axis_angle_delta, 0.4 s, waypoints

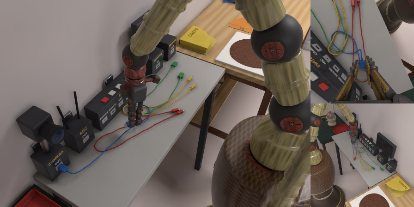R 517 97 81, 4 8 -100, -87 49 1, 20. Base. Camera 49 683 910, 38 -60 -71, -85 -53 0

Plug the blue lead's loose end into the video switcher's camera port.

position: 1.6 -5.2 -0.2; rotation: -0.01 0.01 -1.00 29.8; gripper: 0.0
base: 0.0 0.0 0.0
